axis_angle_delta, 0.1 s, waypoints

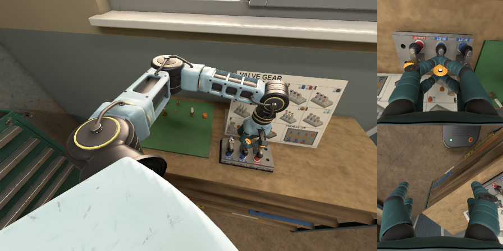R 376 -264 304, 0 0 -100, 0 100 0, 112, tips 19 -66 131, 19 66 131, -19 66 131, -19 -66 131. L 468 145 109, 0 0 -100, -67 74 0, 0, tips 20 2 130, 19 -5 131, -19 -5 131, -19 7 130. Base. Head 51 50. Camera 102 59 565, 40 50 -77, 78 -63 0

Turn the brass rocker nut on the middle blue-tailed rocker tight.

right position: 0.0 0.1 0.0
left position: -0.1 0.1 0.1; rotation: 0.00 0.00 1.00 12.0; thumb: -0.1 0.8 0.0; index: 0.0 -0.3 -0.1; middle: 0.0 -0.3 -0.1; ring: 0.0 0.2 -0.1
base: 0.0 0.0 0.0
head: -0.3 0.0
